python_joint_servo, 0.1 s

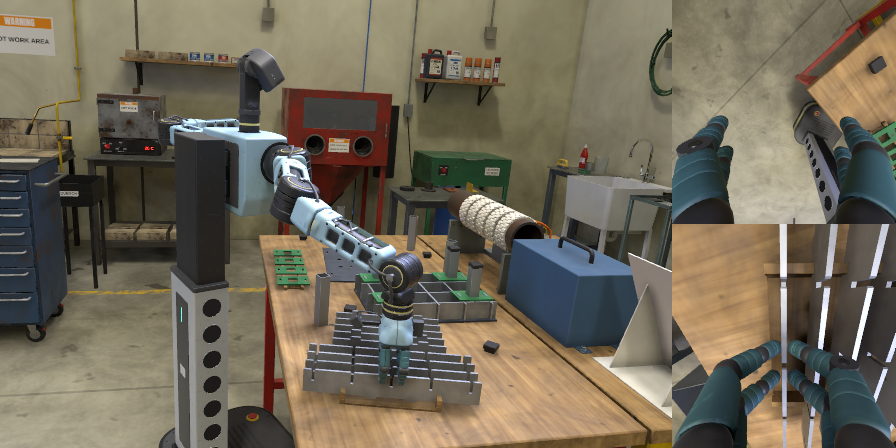R joints 98 125 -114 56 96 -73 -122, 12 -757 63, 0 0 -100, 61 79 0, 6, tips 19 -10 131, 19 12 131, -19 12 131, -19 -12 131. L joints 81 118 -74 119 -82 94 -64, 271 507 233, 0 0 -100, 41 -91 0, 112, tips 19 66 131, 19 -66 131, -19 -66 131, -19 66 131. Torso joints 773. Base. Camera -640 -1457 619, 56 79 -25, 82 -56 6
right.servo_j([1.712, 2.185, -1.995, 0.972, 1.681, -1.270, -2.125])
right.gripper.move(0.006)
right.move_thumb(0.019, -0.010, 0.131)
right.move_index(0.019, 0.012, 0.131)
right.move_middle(-0.019, 0.012, 0.131)
right.move_ring(-0.019, -0.012, 0.131)
left.servo_j([1.406, 2.062, -1.294, 2.081, -1.438, 1.647, -1.117])
left.gripper.move(0.112)
left.move_thumb(0.019, 0.066, 0.131)
left.move_index(0.019, -0.066, 0.131)
left.move_middle(-0.019, -0.066, 0.131)
left.move_ring(-0.019, 0.066, 0.131)
torso.move(0.773)
base.move(0.000, 0.000, 0.000)

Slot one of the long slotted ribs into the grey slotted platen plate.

right.servo_j([1.722, 2.182, -2.011, 0.967, 1.681, -1.261, -2.126])
right.gripper.move(0.000)
right.move_thumb(0.019, -0.006, 0.131)
right.move_index(0.019, 0.008, 0.131)
right.move_middle(-0.019, 0.008, 0.131)
right.move_ring(-0.019, -0.008, 0.131)
